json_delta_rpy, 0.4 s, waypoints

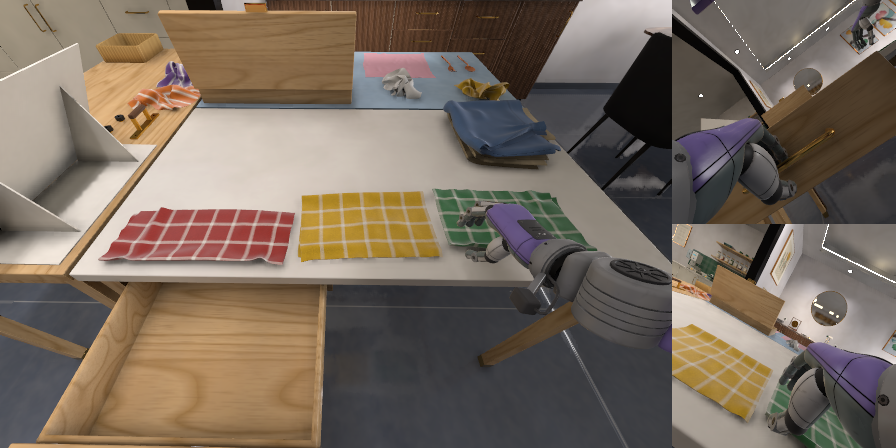R 465 -244 872, 43 16 -89, 90 5 44, 43, tips 15 18 125, 21 76 126, 4 76 126, -13 76 122. L 124 248 695, 71 0 -71, -71 0 -71, 19, tips 15 -29 124, 21 -64 125, 3 -64 125, -13 -65 122. Base. Head 0 50. Camera 180 0 1252, 64 0 -77, 0 -100 0

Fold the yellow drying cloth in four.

{"right": {"position": {"x": 0.0, "y": 0.0, "z": 0.1}, "rotation": {"roll": 0.1, "pitch": -0.1, "yaw": 0.0}, "thumb": {"thumb_x": 0.1, "thumb_y": -0.3, "thumb_z": 0.0}, "index": {"index_x": 0.0, "index_y": 0.1, "index_z": 0.0}, "middle": {"middle_x": 0.0, "middle_y": 0.1, "middle_z": 0.0}, "ring": {"ring_x": 0.0, "ring_y": 0.1, "ring_z": 0.0}}, "left": {"position": {"x": -15.8, "y": -0.1, "z": 15.6}, "rotation": {"roll": 0.0, "pitch": -0.1, "yaw": -0.1}, "grip": 0.21, "thumb": {"thumb_x": -0.4, "thumb_y": -0.3, "thumb_z": 0.2}, "index": {"index_x": 0.1, "index_y": 0.1, "index_z": 0.1}, "middle": {"middle_x": 1.0, "middle_y": -1.0, "middle_z": 0.0}, "ring": {"ring_x": 0.0, "ring_y": -0.1, "ring_z": 0.0}}, "head": {"pan": 0.1, "tilt": -0.2}}
